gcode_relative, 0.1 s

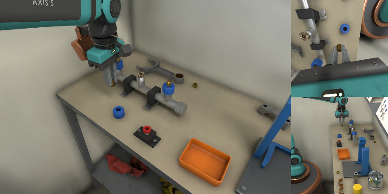R 518 46 107, 0 -1 -100, -100 2 0, 13. Camera 135 -295 478, 65 37 -66, 49 -87 -1

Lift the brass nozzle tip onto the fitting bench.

G91 G1 X-4.7 Y3.4 Z-13.6 A0.0 B0.0 C0.0 S0.0
